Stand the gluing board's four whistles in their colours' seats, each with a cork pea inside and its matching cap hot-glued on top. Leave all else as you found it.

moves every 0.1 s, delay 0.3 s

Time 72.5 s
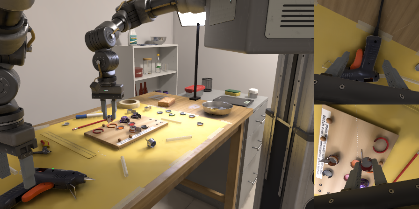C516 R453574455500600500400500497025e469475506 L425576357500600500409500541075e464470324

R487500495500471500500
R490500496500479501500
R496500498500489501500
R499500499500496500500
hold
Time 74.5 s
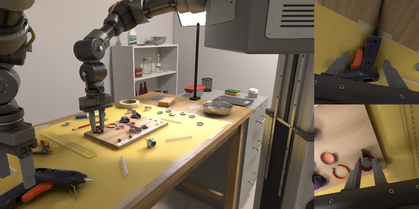C516 R443583451500600500428500430026e465477495 L425576357500600500409500541075e464470324

R500495500
R501490500
R505481502500499500500
R512476504500498500505
R525479510500496500500
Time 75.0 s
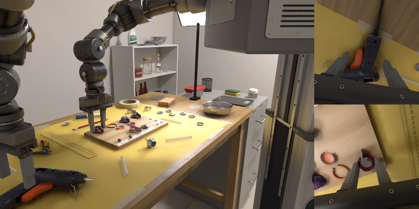C516 R443583451500600500428500430035e465477495 L425576357500600500409500541075e464470324

R537489515500494500508
R540496516500494500500
R534499514500495500500
R524499510500496500500
R515500506500497499500
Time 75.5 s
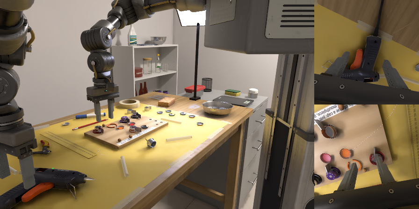C516 R452574455500600500432500427043e467471503 L425576357500600500409500541075e464470324

R507500502
hold
hold
hold
R501505500
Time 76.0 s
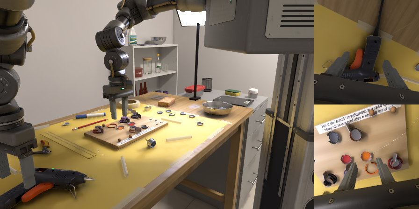C516 R463574459500600500437500423043e471471510 L425576357500600500409500541075e464470324

R501511501
R501520501
R500525500
R500523500
R499516500
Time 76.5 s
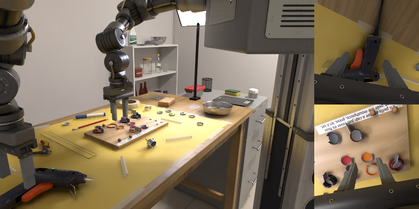C516 R463576459500600500437501423043e471473510 L425576357500600500409500541075e464470324

R500508500
hold
hold
R500499500499500501486
hold
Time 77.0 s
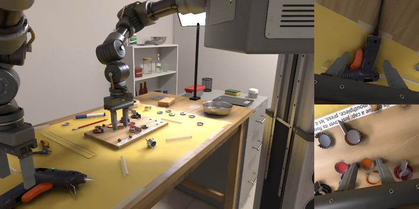C516 R463585460500600500437501423043e471479508 L425576357500600500409500541075e464470324

R500500500500500500500
hold
hold
hold
R500495500
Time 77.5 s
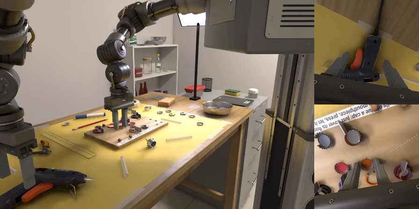C516 R463585460500600500437499423031e472479509 L425576357500600500409500541075e464470324

R500489499
R500479497
R500474492
R499484481e490489487
R499501473e486501474
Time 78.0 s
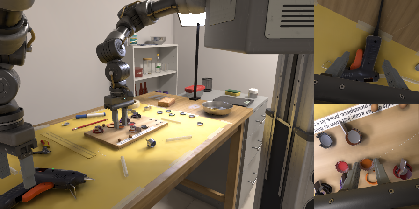C516 R463583460500600500437500423031e472478509 L425576357500600500409500541075e464470324

R499516478
R500522490
R500520499
R500512501
R500505501
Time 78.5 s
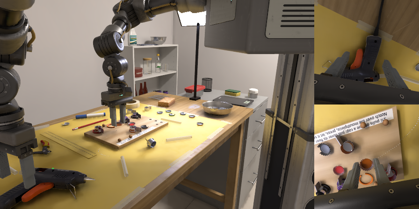C516 R463579451500600500437500423031e467476502 L425576357500600500409500541075e464470324

R500502500500500500509
R500500499
hold
hold
hold
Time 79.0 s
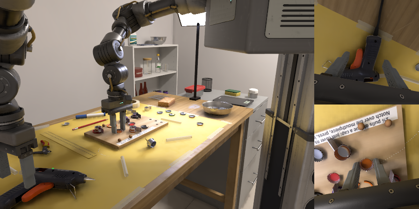C516 R463585451500600500437500423031e468480500 L425576357500600500409500541075e464470324

hold
R500494500
R500488500500501500500
R501481500500506500500
R503478500500512500500
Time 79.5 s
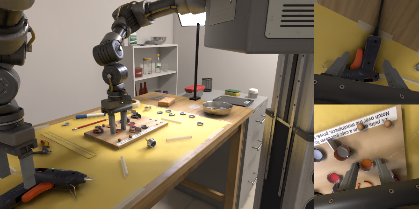C516 R463585450500600500437500423040e468480500 L425576357500600500409500541075e464470324

R505482500500520500500
R506488500500526500500
R507493501500530500500
R507495501500532500500
R507497501500533500500
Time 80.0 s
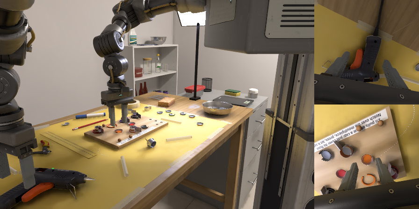C516 R464577450500600500425500433040e468475502 L425576357500600500409500541075e464470324

R507497500500535500500
R508498500500537500500e501501502
R509499500500539500500
R509500500500540500500
R509500500500541500503
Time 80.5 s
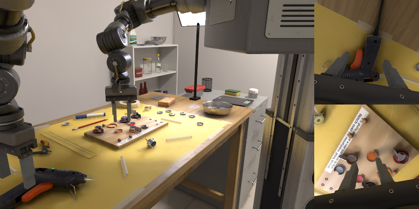C516 R467574451500600500402500482040e469476505 L425576357500600500409500541075e464470324

R509500501500540500500
R509499501500540500500
R508499500500541500500
R509500500500540500500e501503500
R509500500500539500500e500501500
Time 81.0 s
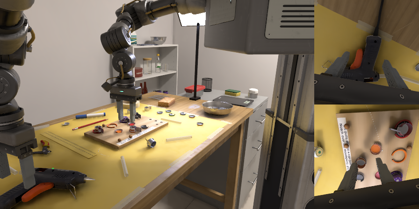C516 R472574451500600500413500548043e470478506 L425576357500600500409500541075e464470324

R508500501500537500500
R506500501500530500500
R504500500500520500500
R502499500500510500500
hold
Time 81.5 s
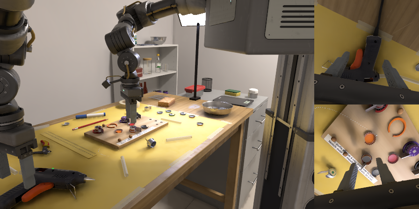C516 R476574452500600500462500593043e471480507 L425576357500600500409500541075e464470324

R500500500
hold
hold
R500503500500502500500
R500508500500504500500
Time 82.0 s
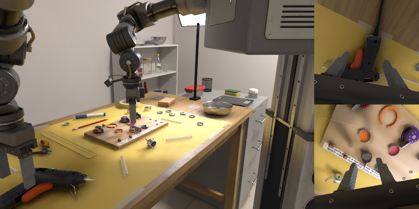C516 R477574452500600500480500598043e471480507 L425576357500600500409500541075e464470324

R500516500500506500500
R500522500500506500500
R500520500500504500500
R500514500
R500507500
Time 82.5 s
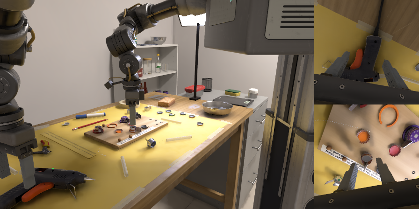C516 R477577452500600500485500599043e472483507 L425576357500600500409500541075e464470324

hold
hold
R500499500500500500478
hold
hold
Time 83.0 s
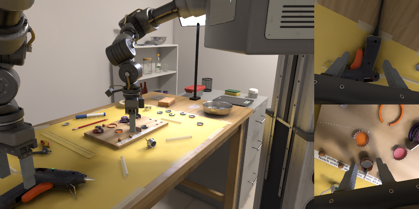C516 R477583452500600500488500599043e473488507 L425576357500600500409500541075e464470324

hold
hold
hold
R500495500
R499488501500501500500
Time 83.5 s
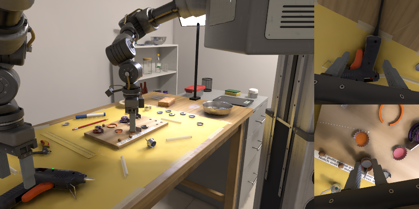C516 R477583452500600500488500599025e473487507 L425576357500600500409500541075e464470324

R493479505500505500500
R484475510500510500500
R469481519500518500500
R459492525500524500500
R457498526500526500500e506490512
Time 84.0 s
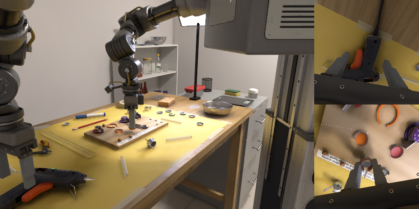C516 R476579452500600500491500600025e472484508 L425576357500600500409500541075e464470324

R463500522500522500500
R475499515500515500500
R484499509500510500500
R492499504
hold
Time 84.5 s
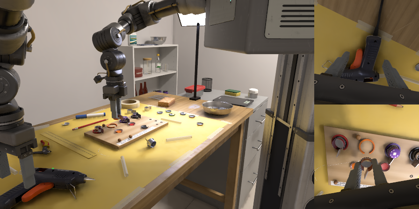C516 R458574463501600500527500596025e475478514 L425576357500600500409500541075e464470324

R501500500500500501500
R501500500
hold
hold
R500505500
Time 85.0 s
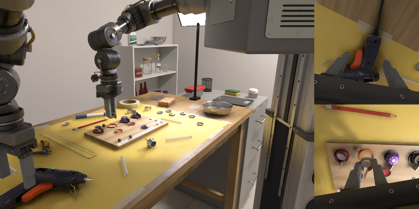C516 R453574465500600500535500594025e475477515 L425576357500600500409500541075e464470324

R500511500
R500518500
R500522500
R500519500
R500512500501500500500
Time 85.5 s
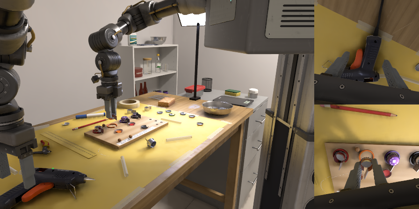C516 R453576465500600500535500594025e475479514 L425576357500600500409500541075e464470324

R500505500
R500502500500500500510
hold
hold
R500500500
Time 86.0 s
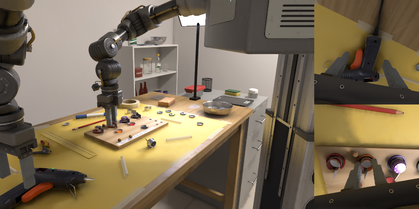C516 R453583465500600501535499594025e475483513 L425576357500600500409500541075e464470324

hold
hold
R500494500
R500487499
R503479492
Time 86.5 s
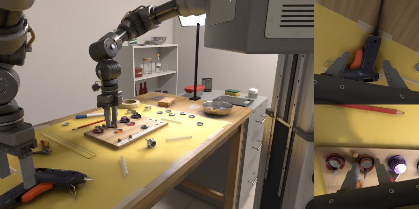C516 R453584465500600500535500594035e475484513 L425576357500600500409500541075e464470324

R507475481500500500497
R513481465500499500500e485492480
R518491453e480499467
R521498447500498499497e477500457
R520499446500498499495e477498452
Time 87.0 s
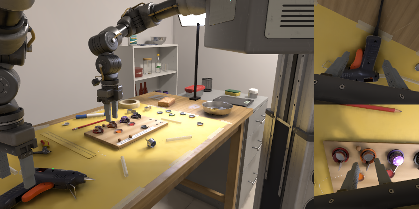C516 R455576462500600500535500594035e474480512 L425576357500600500409500541075e464470324

R518500451e481501454
R517500458500499500500e486504459
R512500470e490500469
R508500481e493496478
R503500492e497497490
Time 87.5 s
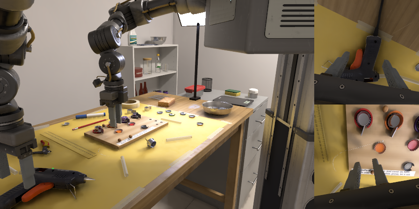C516 R464574438500600500533500594027e464479492 L425576357500600500409500541075e464470324

R501499497
hold
hold
hold
R500505500
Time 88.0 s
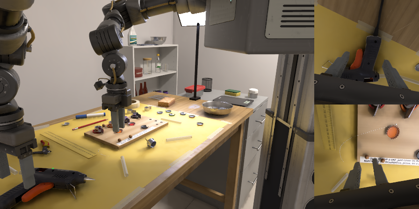C516 R468574429500600500533500595027e462479483 L425576357500600500409500541075e464470324

R501511501500499500500
R501519501
R500524501
R500521500
R500515500
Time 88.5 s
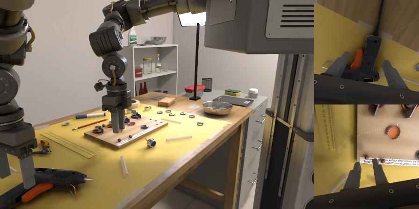C516 R468576429500600500532500595027e462480483 L425576357500600500409500541075e464470324

R500507500
R501503500
hold
R500500500500500500483
hold
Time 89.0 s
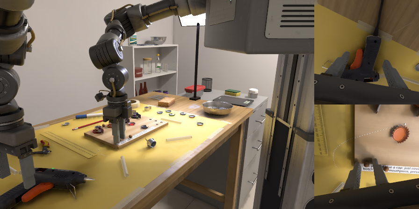C516 R468585429500600500532500595027e463486482 L425576357500600500409500541075e464470324

hold
hold
hold
hold
R501495500
